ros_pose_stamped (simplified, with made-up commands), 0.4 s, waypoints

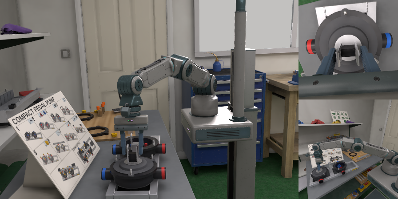R 452 627 995, 2 16 -99, 99 -11 0, 46. Base. Camera 434 1627 1399, -5 -97 -22, -100 6 -4
pose: {position: {x: 0.4525, y: 0.6269, z: 0.9951}, orientation: {x: -0.742, y: -0.666, z: -0.061, w: 0.054}}
gripper: {position: 0.0459}
base: {forward: 0.0000, left: 0.0000, turn_left: 0.000}

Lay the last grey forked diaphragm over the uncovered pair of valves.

pose: {position: {x: 0.4614, y: 0.6064, z: 1.0351}, orientation: {x: -0.744, y: -0.663, z: -0.061, w: 0.050}}
base: {forward: 0.0005, left: 0.0000, turn_left: 0.000}
